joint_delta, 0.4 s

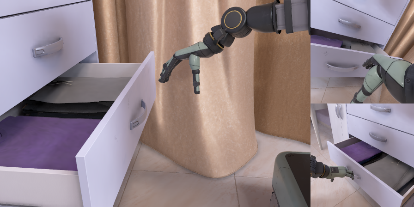R joints -67 79 29 4 21 -34 -5, 211 546 143, -21 25 -95, 44 89 14, 96, tips 15 -12 123, 21 106 124, 4 106 125, -13 107 122. Torso joints 246. Camera -622 485 428, 91 15 -38, 15 -99 -3

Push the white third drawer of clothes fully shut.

R498432498499783556073500
